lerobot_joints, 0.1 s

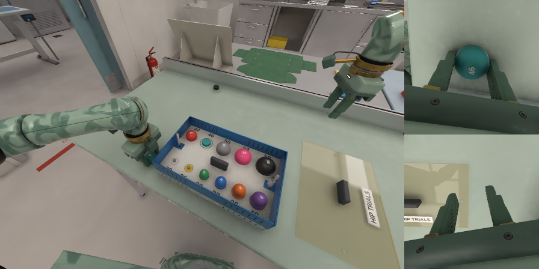R joints 124 44 -114 74 -106 104 -93, 601 -342 161, 0 -1 -100, 100 -7 0, 40. L joints 78 55 -77 122 109 -111 -8, 434 229 12, 0 0 -100, 94 -33 0, 45. Torso joints 228. Base. Camera 192 11 457, 64 9 -76, 14 -99 0
{"right_j1.pos": 124.3, "right_j2.pos": 44.5, "right_j3.pos": -113.9, "right_j4.pos": 74.3, "right_j5.pos": -106.3, "right_j6.pos": 104.1, "right_j7.pos": -92.6, "right_grip.pos": 36, "left_j1.pos": 77.6, "left_j2.pos": 54.7, "left_j3.pos": -76.8, "left_j4.pos": 121.9, "left_j5.pos": 109.4, "left_j6.pos": -110.5, "left_j7.pos": -8.1, "left_grip.pos": 41, "t1.pos": 227.8, "forward.pos": 0.0, "left.pos": 0.0, "turn_left.pos": 0.0}

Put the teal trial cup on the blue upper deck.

{"right_j1.pos": 124.3, "right_j2.pos": 44.4, "right_j3.pos": -113.9, "right_j4.pos": 74.2, "right_j5.pos": -106.3, "right_j6.pos": 104.1, "right_j7.pos": -92.6, "right_grip.pos": 36, "left_j1.pos": 78.0, "left_j2.pos": 54.7, "left_j3.pos": -76.8, "left_j4.pos": 122.1, "left_j5.pos": 109.6, "left_j6.pos": -110.8, "left_j7.pos": -7.7, "left_grip.pos": 32, "t1.pos": 227.7, "forward.pos": 0.1, "left.pos": 0.0, "turn_left.pos": 0.0}
